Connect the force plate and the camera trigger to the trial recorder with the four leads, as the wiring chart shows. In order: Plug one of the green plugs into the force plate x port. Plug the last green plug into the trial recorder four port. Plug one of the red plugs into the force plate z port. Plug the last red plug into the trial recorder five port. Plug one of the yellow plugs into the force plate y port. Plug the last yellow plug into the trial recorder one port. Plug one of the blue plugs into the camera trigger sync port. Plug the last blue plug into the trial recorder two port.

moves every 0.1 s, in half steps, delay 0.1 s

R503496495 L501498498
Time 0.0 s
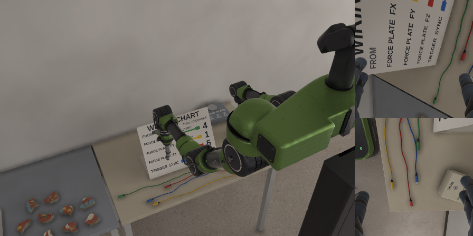C540 R579809596500600500455500589126t500425646i512574647m488574647e608723539 L471801565478588543540548422126t500575645i512426647m488426647e515738477

hold
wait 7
R507498494t500501500i500499500m500499500 L505498496501500502500t500499500i500501500m500501500
R527500500500508500500t500509500i500491500m500491500 L527504492502498508500t500491500i500509500m500509500
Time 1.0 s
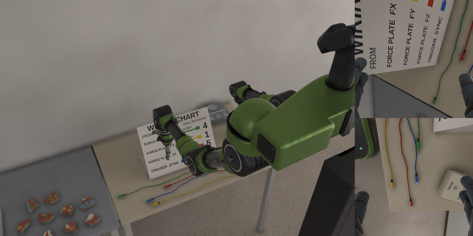C540 R579809596500600500455500589126t500425646i512574647m488574647e608723539 L471801565478588543540548422126t500575645i512426647m488426647e515738477

R553506509500514500500t500512500i500488500m500488500 L556510486502494514500t500488500i500512500m500512500
R587510518500524500500t500511499i500489499m500489499 L591518477504494522500t500489500i500511500m500511500
R613514523500532500500t500510499i500490499m500490499 L618518469506494527500t500489500i500511500m500511500
R631514526500536500500t500511500i500489500m500489500 L635520462508498527500t500489500i500511500m500511500
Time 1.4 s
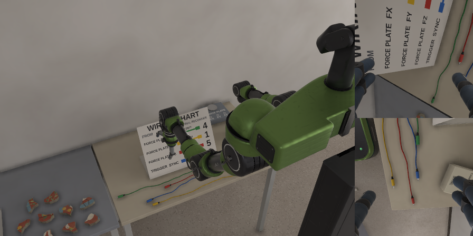C540 R585810598500600500460500592108t500437646i512562647m488562647e611724540 L477802563473586543538551423109t500564646i512438647m488438647e521743473

R637514526500538500500t500512500i500488500m500488500 L641518456509502522500t500489500i500511500m500511500
R641512525502540499500t500512500i500488500m500488500 L642518452509506518500t500489500i500511500m500511500
R642512521502540499500t500512500i500488500m500488500 L641518448508510512500t500489497i500511496m500511496
R644512520504540499500t500512500i500488500m500488500 L642516444507514508500t500489492i500511491m500511491
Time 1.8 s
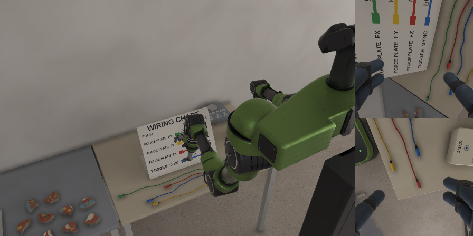C540 R605813603500600499480500598080t500451645i512548647m488548647e623726542 L498805558461580546531559425082t500550646i512451647m488451647e534754460

R647510519506542500500t500512500i500488500m500488500 L643512441506518507500t500488486i500513485m500513485
R649506519508542500500t500512500i500488500m500488500 L645508439506522505500t500488487i500511488m500511488
R653504518511544501500t500512500i500488500m500488500 L647504438505524503500t500489492i500511493m500511493
R655502515513542500500t500512500i500488500m500488500 L647500434506526498500t500490496i500510497m500510497
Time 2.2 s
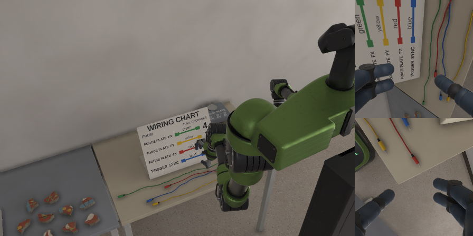C540 R628815607499600502502498600051t500465646i512534647m488534647e636728543 L521808549462576553521563425050t500534633i512468633m488468633e542759447

R655500515515542500500t500506500i500496500m500496500 L646498428505528496500t500491498i500506499m500506499
R650498514516542499500t500509497i500493498m500493498 L642496423506532492500i500505500m500505500
R648498515520542498500t500503500i500497500m500497500 L636494418505534490500t500495500i500505500m500505500
R645498512522540498500t500503500i500496500m500496500 L632494411506536484500t500496498i500504499m500504499
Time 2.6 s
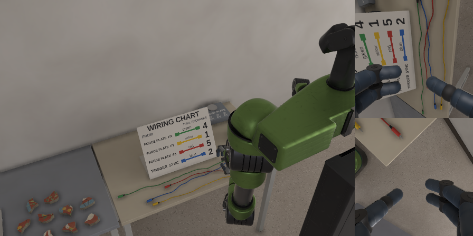C540 R653816611500600509526491596030t500477645i512524646m488524646e649730541 L545808539471575560511565424030t500523629i512477631m488477631e546762434

R641500511524538497500t500499501i500500501m500500501 L626492403505538480500t500498500i500503500m500503500
R629498508524536495500t500513495i500490497m500490497 L621490394505538476500t500494497i500505498m500505498
R617500507524532495500t500501500i500498500m500498500 L615488387506540471500t500501501i500500501m500500501
R595498505520528496500t500508498i500493498m500493498 L607484383507540467500t500501501
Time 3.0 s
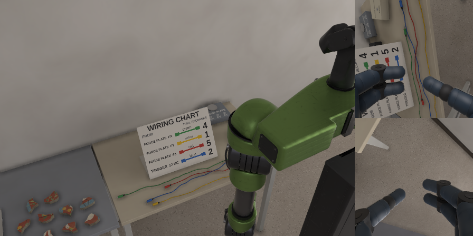C540 R676816614504598520545480587021t500482644i512519646m488519646e660732537 L566806525490575566502566425021t500519628i512481630m488481630e544763420

R574498503516520497500t500494503i500503502m500503502 L600482379506540463500i500499501m500499501
R544498502512512497500 L593476377503540460500
Rt500495502 L588474374502538458500
R506498498 L582472376500536456500
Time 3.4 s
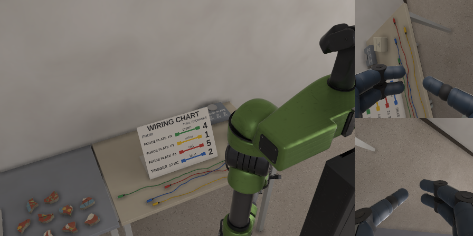C540 R689816615509595529556471578019t500482645i512518646m488518646e666732535 L584804507517572568498569427022t500520629i512481631m488481631e536762405

L576472376498534457500
L566474385494532460500
L556476394493528462500
L545482412493522469500
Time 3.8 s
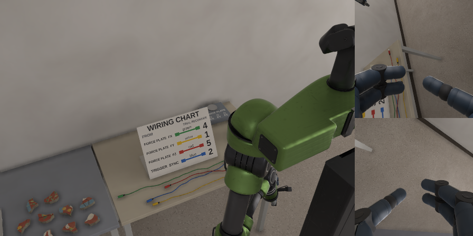C540 R690816615510595530556470577022t500480646i512519647m488519647e666733534 L599799486547564560500568427022t500520629i512481631m488481631e525757391

L532486432495516474500
L521492456
hold
hold
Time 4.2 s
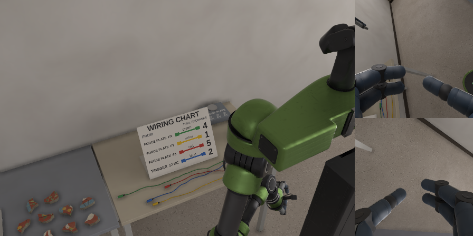C540 R690816615510595530556470577022t500480646i512519647m488519647e666733534 L604797476559559554502566425022t500520629i512481631m488481631e521754388

hold
hold
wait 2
R498496494 L498498494
R498494492
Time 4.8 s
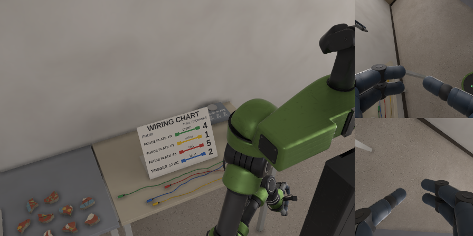C540 R690816615510595530556470577022t500480646i512519647m488519647e666733534 L605797475561559553503566425022t500520629i512481631m488481631e521754387

L498498494
hold
hold
hold
hold
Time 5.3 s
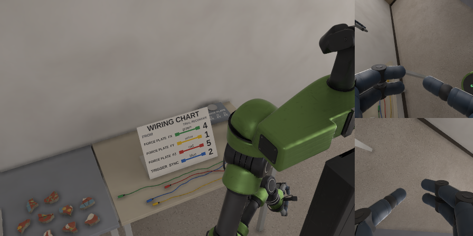C540 R690816615510595530556470577022t500480646i512519647m488519647e666734533 L604797475561559553503566425022t500520629i512481631m488481631e520754387

B503500500
B509499500
L498500499 B516498500
B523497501
B530497501
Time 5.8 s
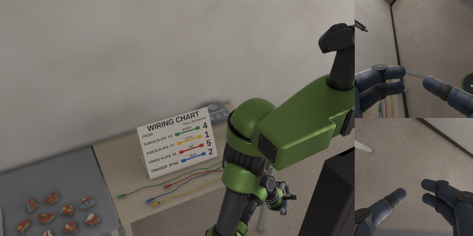C540 R689815618510595530556470577022t500480646i512519647m488519647e664734539 L603797478561559554503566425022t500520629i512481631m488481631e519754392

B537496501
B542496500
B547495501
B552495501
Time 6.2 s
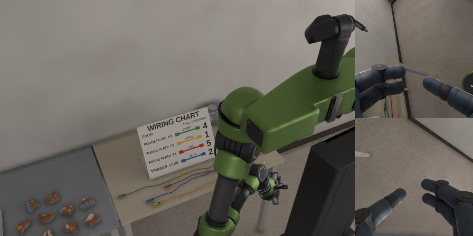C540 R683816634510595530556470577022t500480646i512519647m488519647e657734555 L597797493561559554503566425022t500520629i512481631m488481631e513754408

B556494501
B559494501
B561493501
B563493501
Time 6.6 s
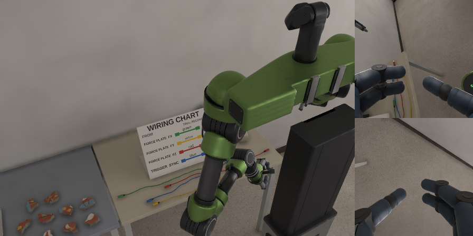C540 R675816653510595530555470578022t500480646i512519647m488519647e651734572 L590797512560559554503566425022t500520629i512481631m488481631e506754424

B564493501
B564494501
B564494501
B562494501
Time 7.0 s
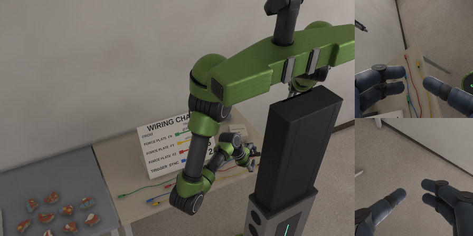C540 R663816681510595530555470578022t500480646i512519647m488519647e638734603 L579797540560559554503566425022t500520629i512481631m488481631e494754455

B559494501
B556494501
B553494501
B548495501
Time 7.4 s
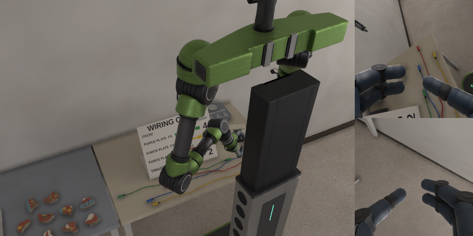C540 R655816702510595530555470578022t500480646i512519647m488519647e631734620 L571797561560559554504566425022t500520629i512481631m488481631e488754472

B542496501
B537496501
B531496501
B524497500
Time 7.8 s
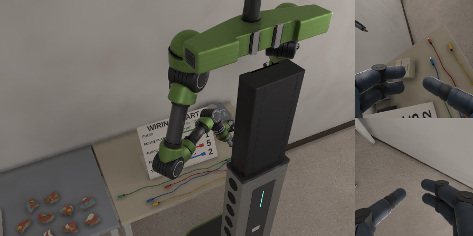C540 R648816719510595530555470578022t500480646i512519647m488519647e624734637 L564797578560559554504566425022t500520629i512481631m488481631e481754489

B517498500
B510499500
hold
hold
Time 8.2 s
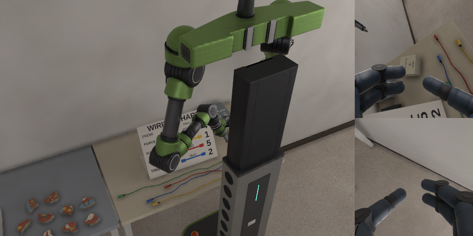C540 R645816727509595530555470578022t500480646i512519647m488519647e622735644 L561797585560559554504566425022t500520629i512481631m488481631e478754496

hold
hold
hold
hold
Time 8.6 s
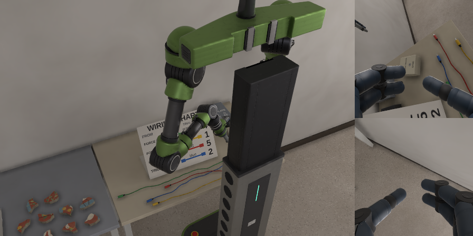C540 R645816726509595530555470578022t500480646i512519647m488519647e622734644 L561797584560559554504566425022t500520629i512481631m488481631e478754496

hold
hold
hold
hold
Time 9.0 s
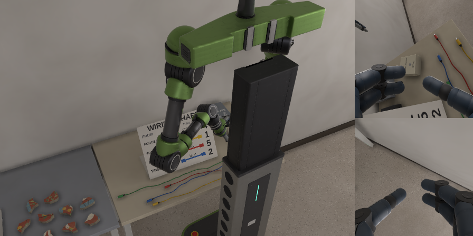C540 R645816726509595530555470578022t500480646i512519647m488519647e622734645 L561797585560559554504566425022t500520629i512481631m488481631e478754496

R499502496 L499504496
R499512498e501512502 L499514498e502514501
R498524499e501526502 L499526498e502528501
R499538498e500542500 L499540498e502544501
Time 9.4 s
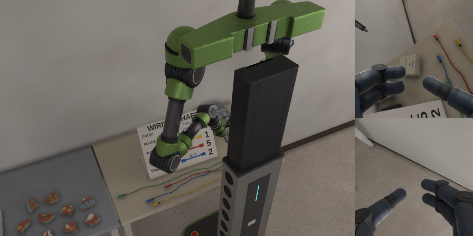C540 R645816726509595530555470578022t500480646i512519647m488519647e622734645 L561797585560559554504566425022t500520629i512481631m488481631e478754496

R499552498e501548502 L499552498e502552499
R499564498e502548506 L499566498e502556499
R499562498e502552506 L499566498e502558499
R499562496e501552504 L499564496e500558500
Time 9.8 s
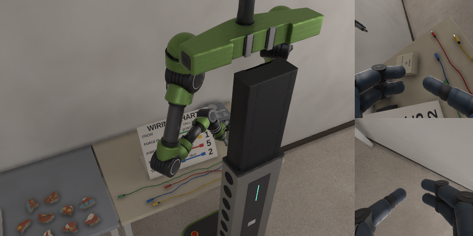C540 R645824726509595530555470578022t500480646i512519647m488519647e622741645 L561805585560559554504566425022t500520629i512481631m488481631e479762496

R499554496e500556500 L499556496e500556500
R499554496e501554502 L499556496e500556500
R499550498e500556500 L499552498e502556499
R499552498e501556502 L499554498e502558499
